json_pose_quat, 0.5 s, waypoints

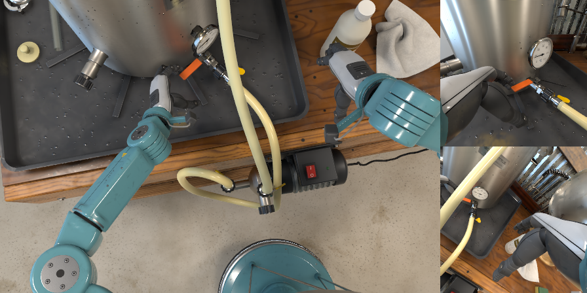R 561 -86 1114, 0 0 -100, 100 0 0, 96, tips 15 -12 123, 21 106 124, 4 106 125. L 689 182 911, 26 -59 -76, -93 -35 -5, 79, tips 15 0 125, 24 -94 125, 7 -94 125. Camera 373 157 1783, 18 -3 -98, -19 -98 0
{"right": {"position": [0.561, -0.086, 1.114], "rotation": [0.000, 0.707, 0.707, 0.000], "gripper": 0.096, "thumb": [0.015, -0.012, 0.123], "index": [0.021, 0.106, 0.124], "middle": [0.004, 0.106, 0.125]}, "left": {"position": [0.689, 0.182, 0.911], "rotation": [0.175, 0.766, -0.542, 0.297], "gripper": 0.079, "thumb": [0.015, 0.000, 0.125], "index": [0.024, -0.094, 0.125], "middle": [0.007, -0.094, 0.125]}}

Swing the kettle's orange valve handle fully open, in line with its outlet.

{"right": {"position": [0.561, -0.086, 1.115]}, "left": {"position": [0.687, 0.180, 0.911], "rotation": [0.174, 0.767, -0.542, 0.298]}}
